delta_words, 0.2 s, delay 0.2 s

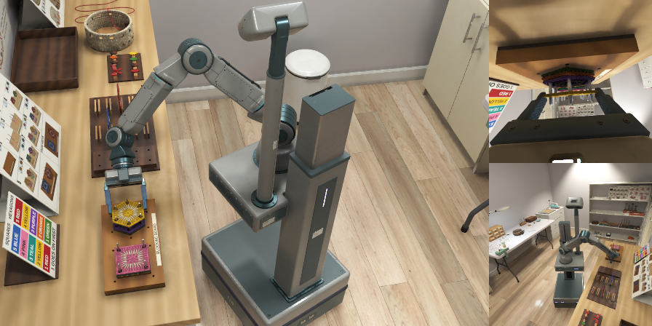R -306 1388 1154, 18 50 -85, 98 0 20, 95. Base. Camera 1458, 3 71 70, 100 -4 0

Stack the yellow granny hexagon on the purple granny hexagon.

R down 14 near 1 tipaway 0 close 10 B500500500
